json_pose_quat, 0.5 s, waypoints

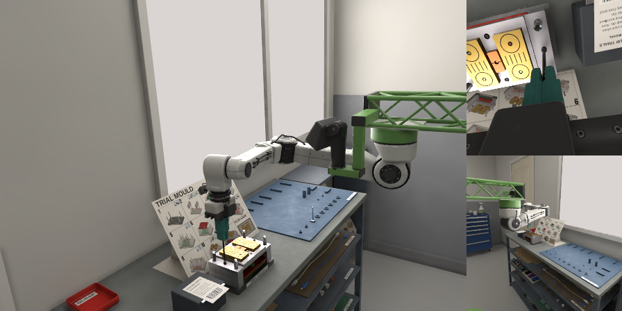R 718 439 181, 0 0 -100, 4 100 0, 4. Base. Camera 59 1229 717, 58 -77 -26, -81 -59 -6
{"arm": {"position": [0.718, 0.439, 0.181], "rotation": [0.000, -0.019, -1.000, -0.002], "gripper": 0.004}, "base": [0.000, 0.000, 0.000]}

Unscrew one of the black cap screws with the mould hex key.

{"arm": {"rotation": [-0.001, -0.577, -0.816, -0.002], "gripper": 0.000}, "base": [0.000, 0.001, 0.000]}
